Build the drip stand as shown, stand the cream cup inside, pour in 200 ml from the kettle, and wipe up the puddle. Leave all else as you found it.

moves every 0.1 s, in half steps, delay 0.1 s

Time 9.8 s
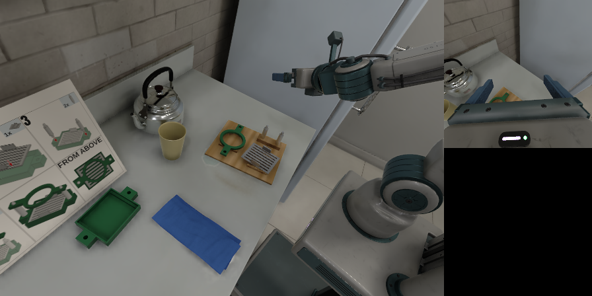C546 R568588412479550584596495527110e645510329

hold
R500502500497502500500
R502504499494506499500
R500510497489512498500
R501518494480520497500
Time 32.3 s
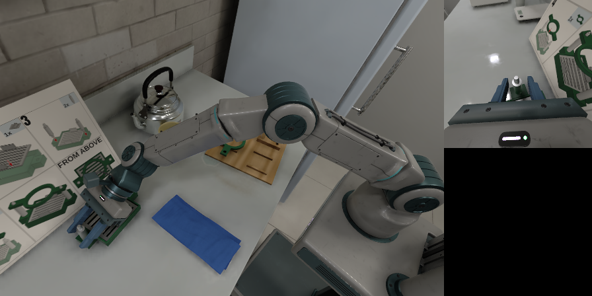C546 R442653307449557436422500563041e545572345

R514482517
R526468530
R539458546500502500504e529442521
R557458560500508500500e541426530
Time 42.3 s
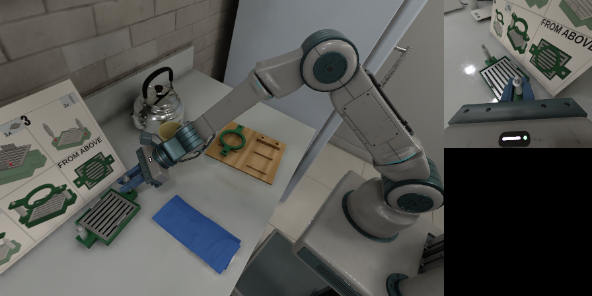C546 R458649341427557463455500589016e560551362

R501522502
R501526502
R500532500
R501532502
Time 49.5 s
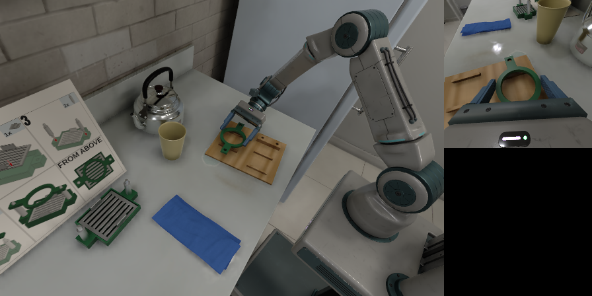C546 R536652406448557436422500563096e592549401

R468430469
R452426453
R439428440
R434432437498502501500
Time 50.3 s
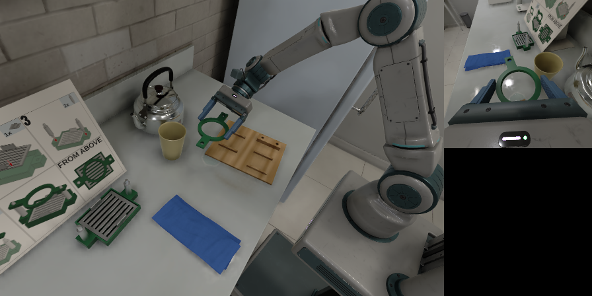C546 R513627384448557436423500563096e591532382

R419492423
R419498423500502500500
R418502421500504500500
R419504420e459514466
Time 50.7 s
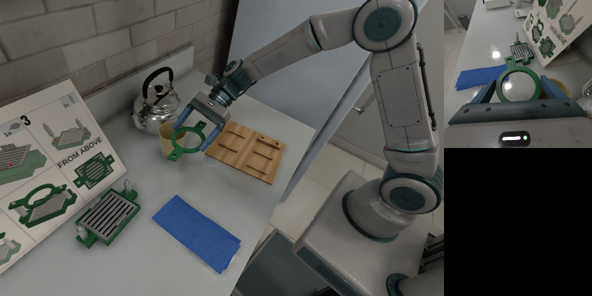C546 R495625368448557437423501564096e584533375

R420510422501502502500
R420518422
R422526423500502500500
R423532425
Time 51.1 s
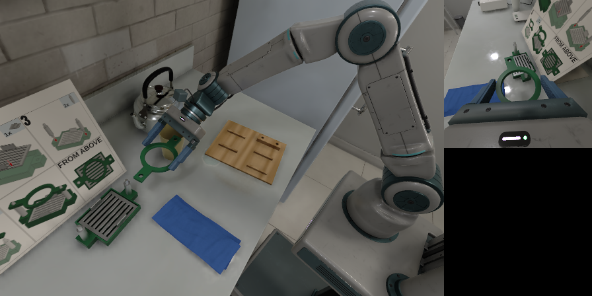C546 R478628351447557437424500565096e575537369

R430536432501502502500
R443534443
R460524460498502501500
R474516477
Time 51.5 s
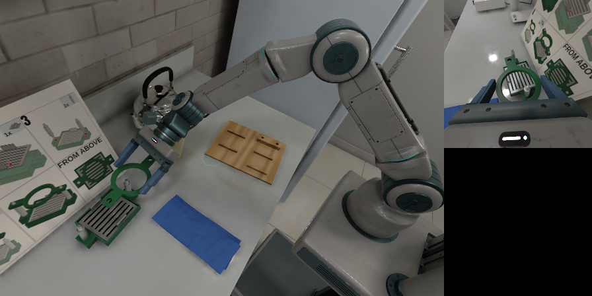C546 R465634338446557438424500566096e564546364

R489508491500502500500
hold
hold
hold
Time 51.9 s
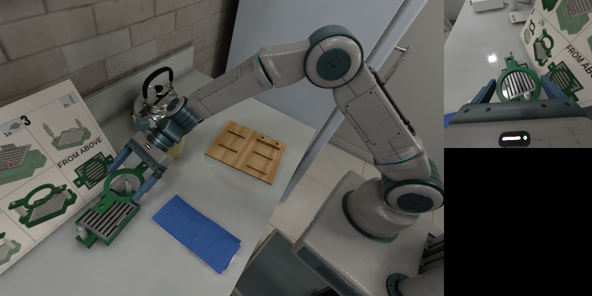C546 R462637335445557438425500567096e562549363

R500500500
R497500495
R489500488
R477500474
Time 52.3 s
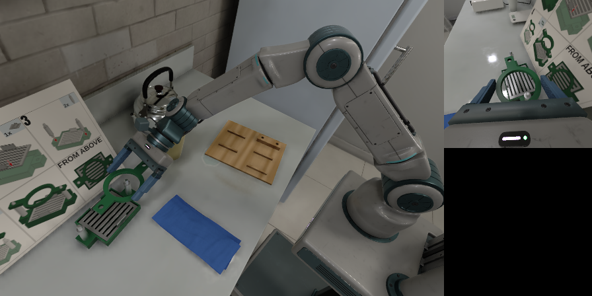C546 R461637335445557438425500567096e561549363

R464500459
R461502454
R466504463
R479508478
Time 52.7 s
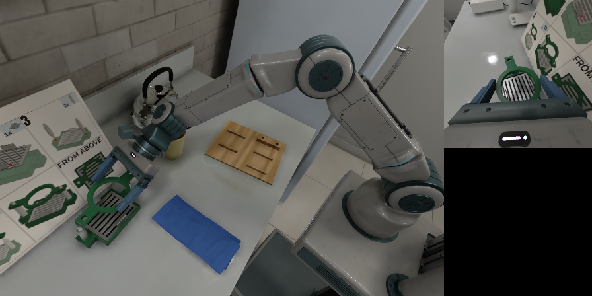C546 R454637327446557438425500566096e558552359

R491514491
R499518498
R500520500
R500520500
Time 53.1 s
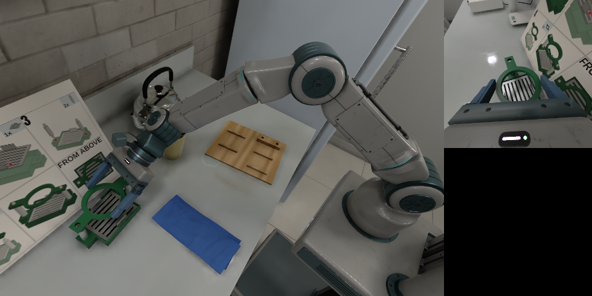C546 R452640325445557438425500566096e555556357

R500524500
R500526500
R500526500
R500530500
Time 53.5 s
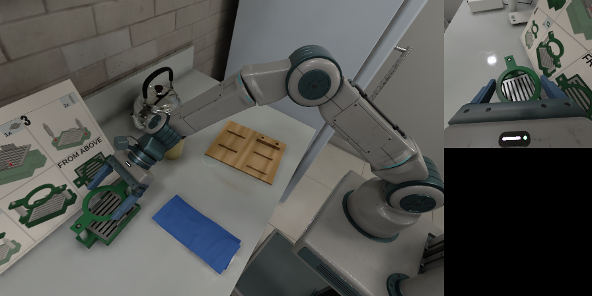C546 R452642325445555438425500567096e554558359

hold
hold
R500530500
hold
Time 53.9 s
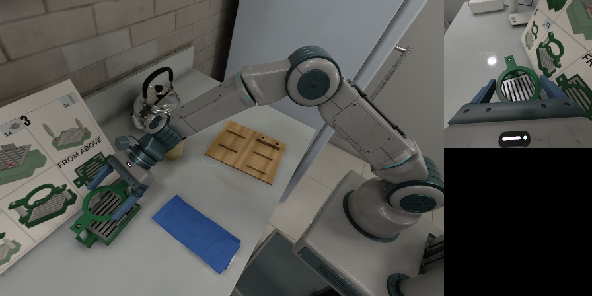C546 R452642325444555437425500566096e554558359

hold
R500524500
R500516500
R500510500
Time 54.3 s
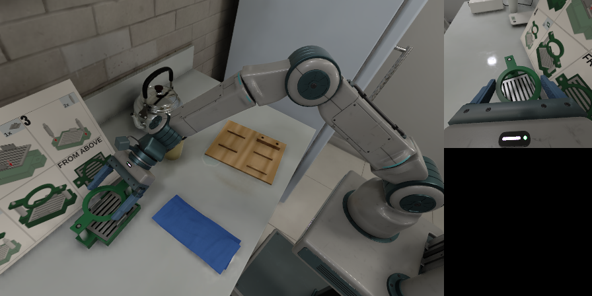C546 R452643325444555438425500566096e554558359

R500504500502500496514
R500502500
hold
hold
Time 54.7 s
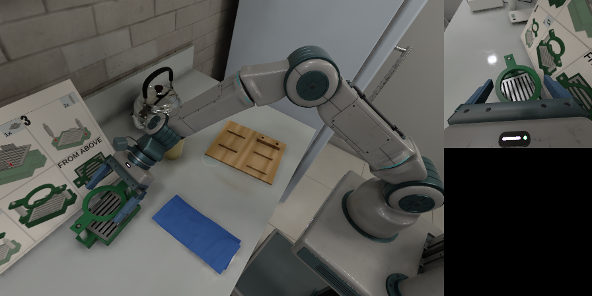C546 R452643325446556438425501566110e554558358

R500498500
R500494500e500494490
R500486500
R502474499
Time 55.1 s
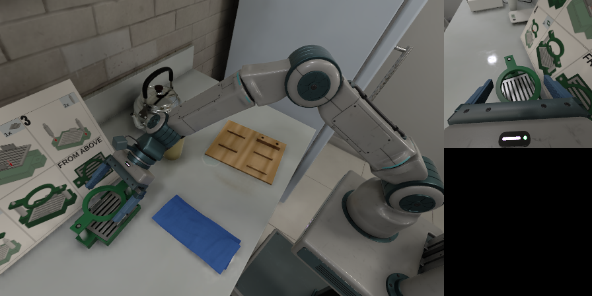C546 R452642325445557438425501566110e554557358

R502470499
R503474500
R503486500
R501500502
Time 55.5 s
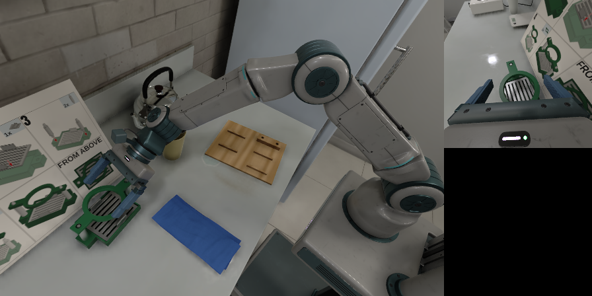C546 R452637325446557438425501566110e556554356

R501512502
R500518500
R500522500
R500522500
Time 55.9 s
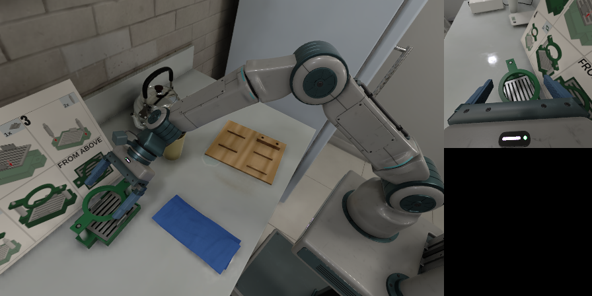C546 R452639325446557438425501566110e555555357

R500522500
R500518500
R501516502
R501510502
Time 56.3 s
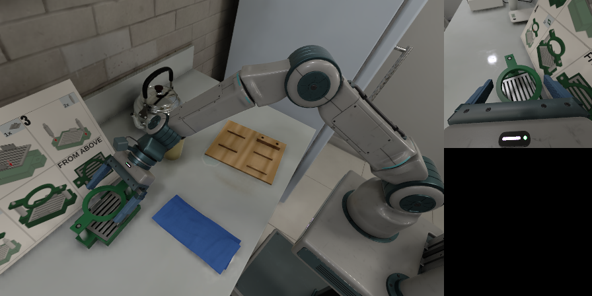C546 R452643325446557438425501566110e554557358

hold
hold
R500490500
R500478500
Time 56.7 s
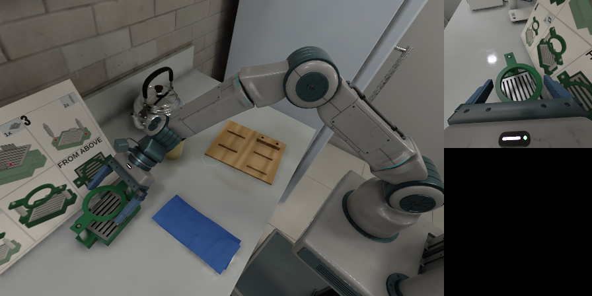C546 R452644325446557438425501566110e554558358

R500466500
R499462496500500500460
R493472483500500500460
R487486470500500500460
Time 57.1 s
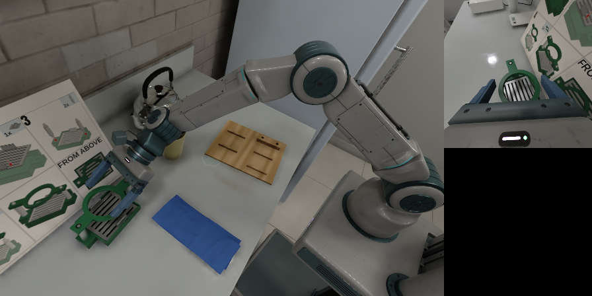C546 R452637324445557438425501567083e555555357

R481498462500500500460
R480500461500500500460
R485506464500500500469
R487508475
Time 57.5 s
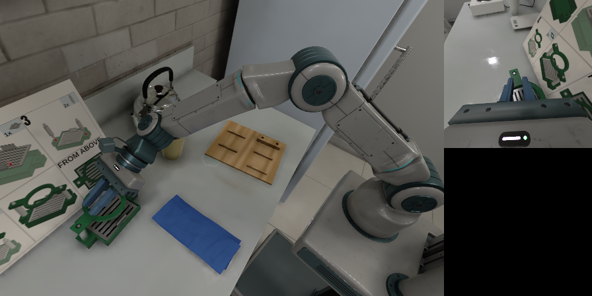C546 R448637317446557438425501566004e554556352

R494514487
R498518497
R500522500
R500520500
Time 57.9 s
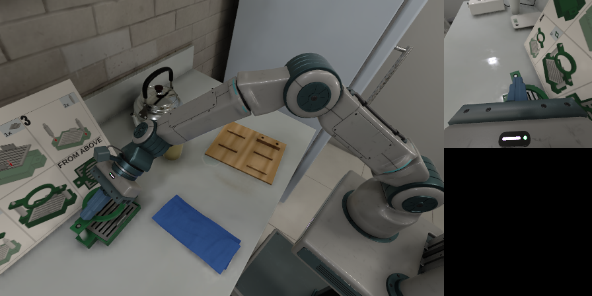C546 R447640314446557438425501566000e552559351

R501526502
R501532502
R500532500
hold
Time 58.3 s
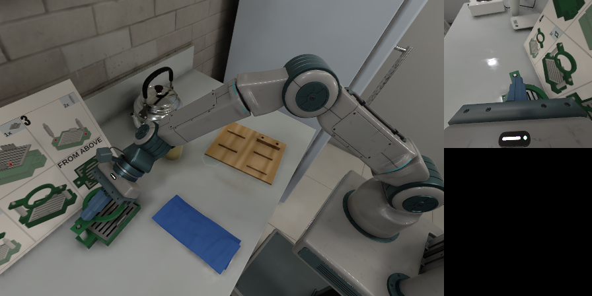C546 R447641314444555438425500567000e551560352

hold
hold
R503512500
R503498500
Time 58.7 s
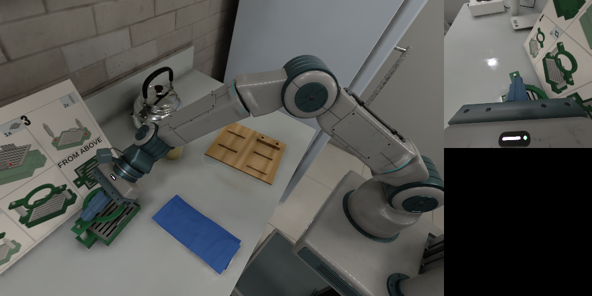C546 R447641314444555438425500567000e551560352

R503474505
R510448515502502499540
R525440539500506500540
R539450563500510500540
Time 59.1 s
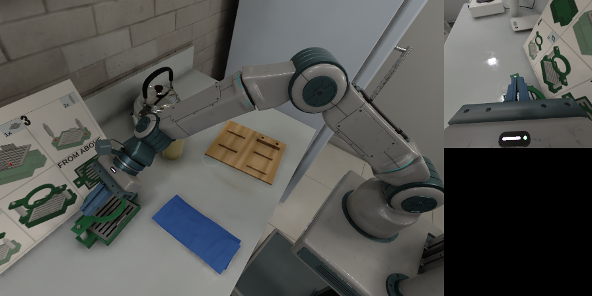C546 R448634316445557439426500567019e554556352

R548460582500514500540e550440526
R554464587500516500540
R558472589500516500528
R558482593500516500500
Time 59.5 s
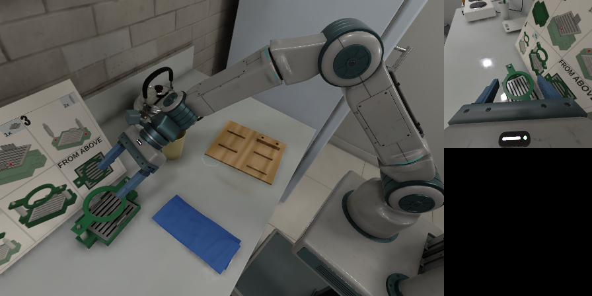C546 R459626333438556445434500575098e564543357

R558492596500516497500
R557498595500516497500
R558500593500516500500
R559502595500516500500
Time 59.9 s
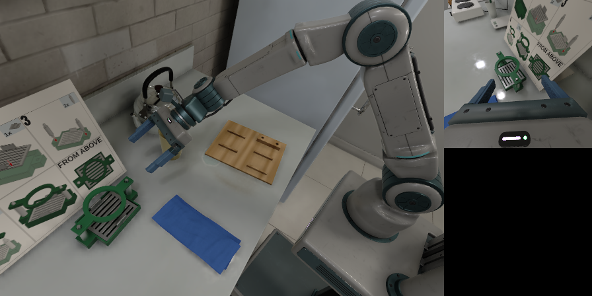C546 R470624350433557452442500581101e574535364

R559504595500516500500
R558508593500516500500
R558512593500516500500
R558516593500516500500
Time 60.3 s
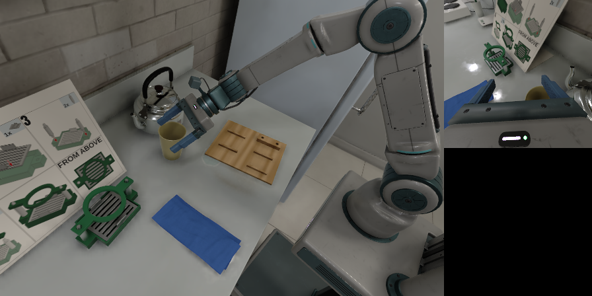C546 R484626372427557461453500588101e583531370

R553518585500514500500
R543518572500512500500e513502518
R531514551500508500500
R521508529500504500500
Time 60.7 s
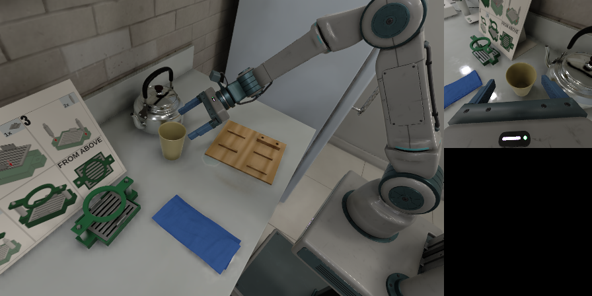C546 R494629389424556469462500593101e588531375

R509504513
hold
hold
hold
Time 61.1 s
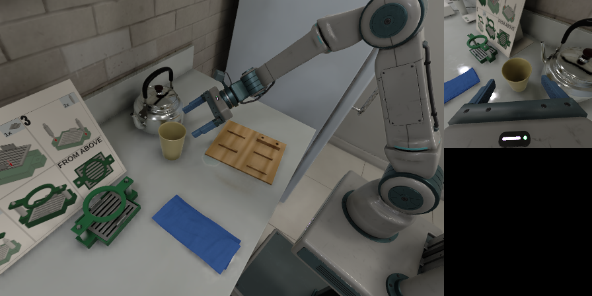C546 R496630392423556470463500593101e588531377

R493508497500502500496
R483518493
R467534484502500499496
R456546479
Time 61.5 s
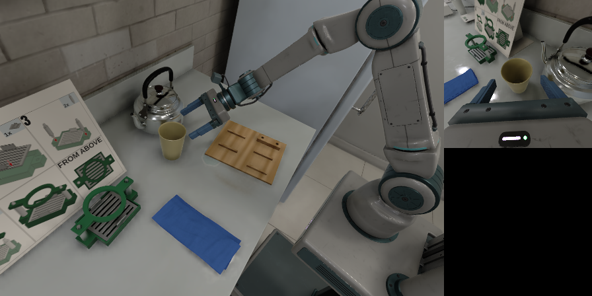C546 R494633391423556470464500593093e587532377

R453546479500500500496
R459542483
R471530486
R480522489
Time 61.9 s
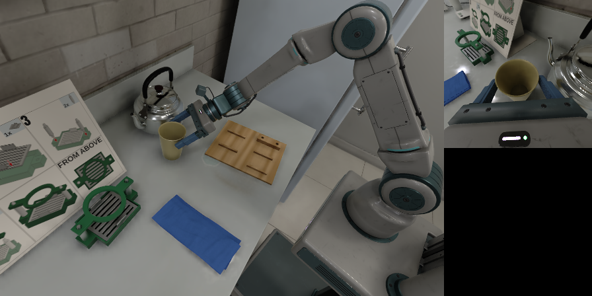C546 R484642387423557470464500593089e579540379

R490510497
R497502500
hold
R500500500500500500496
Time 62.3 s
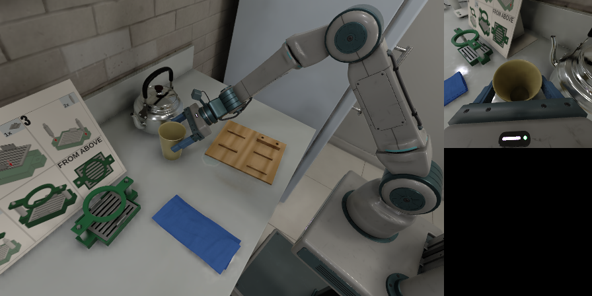C546 R482644386423557470464500593089e576542380

R500500500
R500500500500500500496
hold
R500500500500500500496
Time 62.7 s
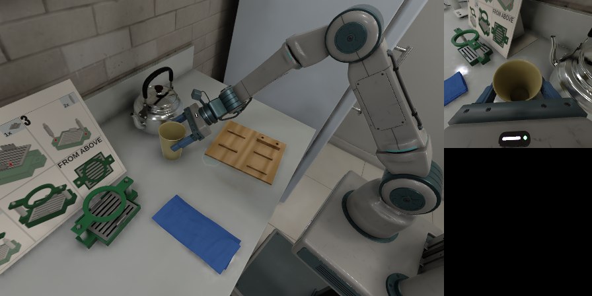C546 R482644386423557470464500593082e576542380

hold
hold
hold
R500486500
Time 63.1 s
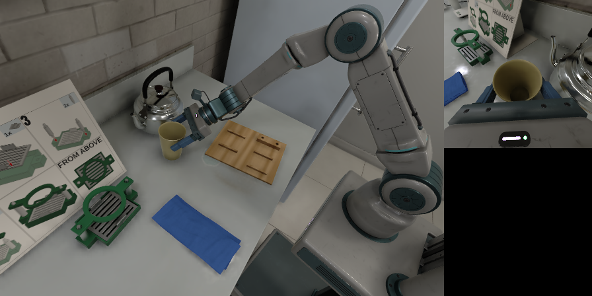C546 R482644386423557470464500593081e576542380

R499472498
R495452486500496500500
R488438472500494500500
R474430450500490500500
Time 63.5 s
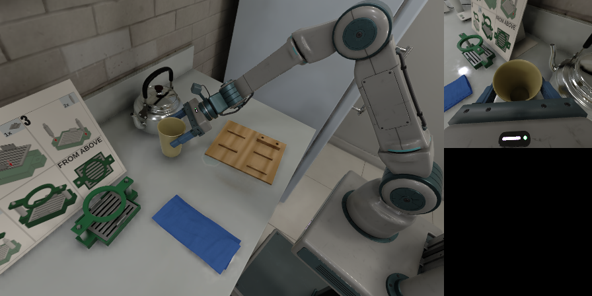C546 R482637384424557469463500593081e578539378

R465428429500486500500
R459430417500484500500
R456434413500482500500
R454446407498480501500
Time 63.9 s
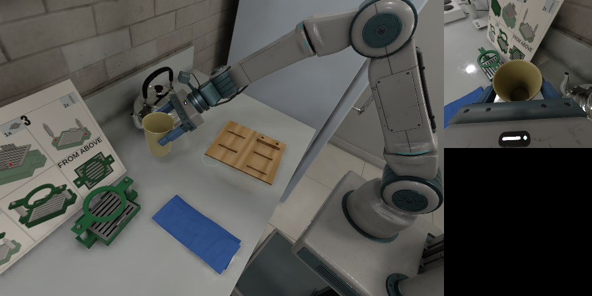C546 R474622369428557462453500588081e580533369

R452458404498480501500
R449474399500480500500
R449484396501480502500
R449494396501480502500
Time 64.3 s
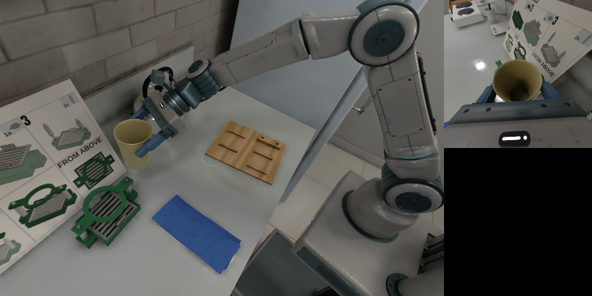C546 R464614349434557451441500580081e576534362

R451500400500480500500
R458516412500482500500
R466532431498484501500
R479534456498490501500e467532484
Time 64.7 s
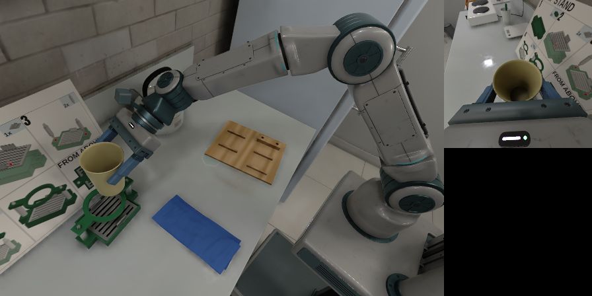C546 R454616329442557443430500571081e566540355

R488526476e479520488
R496512488501498502500
hold
R501498502500500500500
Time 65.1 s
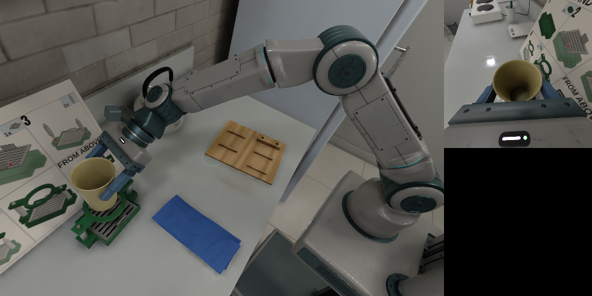C546 R452621324443557440427500569081e561546353

R501498502
hold
R500502500
R500510500
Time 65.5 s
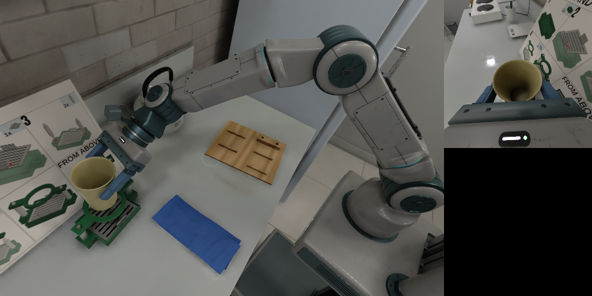C546 R452621324443557440427500569081e561545353

R500522500
R501538502
R501552502
R501558502
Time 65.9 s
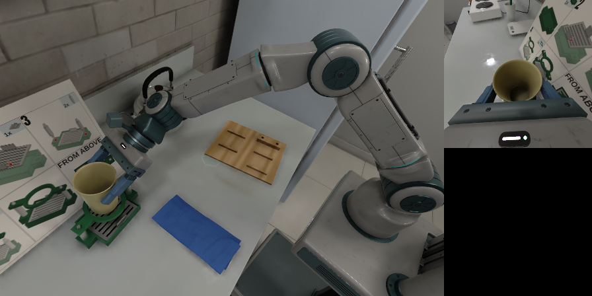C546 R452627324443557440427500569081e560548354

R500554500
R500542500
R500528500
R500520500
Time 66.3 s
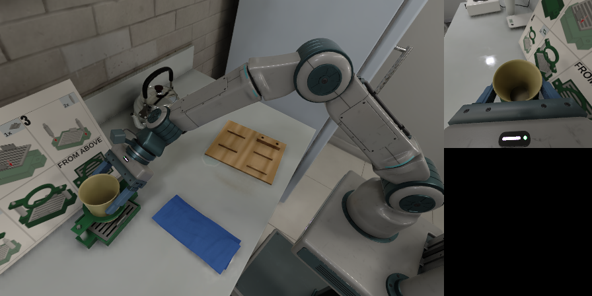C546 R451637324443557440428500569081e556553357

R500514500
R501508502
hold
hold
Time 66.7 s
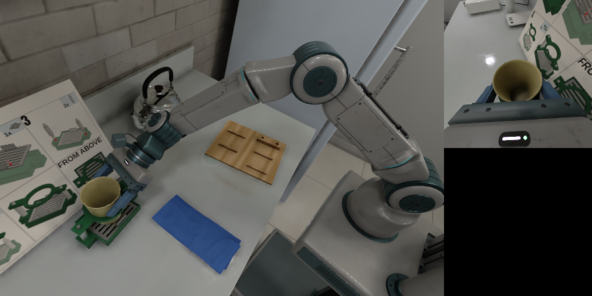C546 R451639324443557440428500569081e555555357

R500502500500500500529
hold
hold
hold
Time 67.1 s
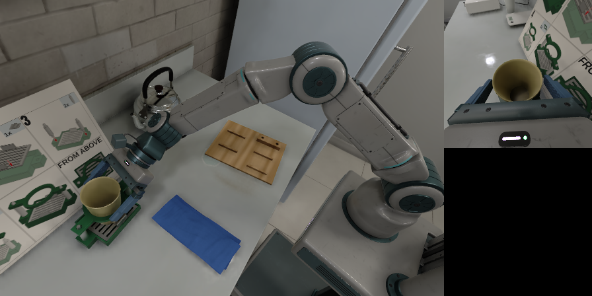C546 R451640324443557440428500569110e555555358

R505494504
R510488510
R519476521
R533462533
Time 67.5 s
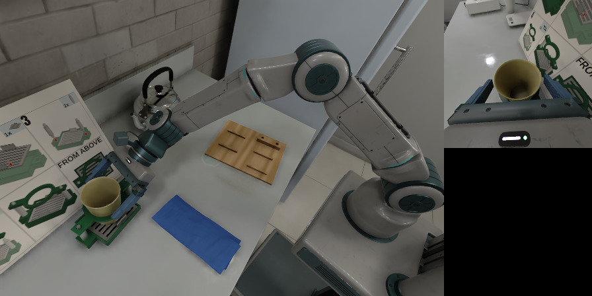C546 R453638326443556440428500569110e556554358

R540448550502500503500
R543438565504500509500
R537444577505498518460
R527458586507498527460
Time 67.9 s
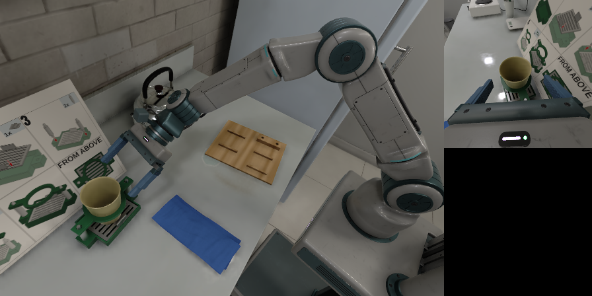C546 R461627337440555442428495569109e565545362

R519476589510500532460
R517488591511500534476e529496548
R519492589514502534500
R519496589516502533500
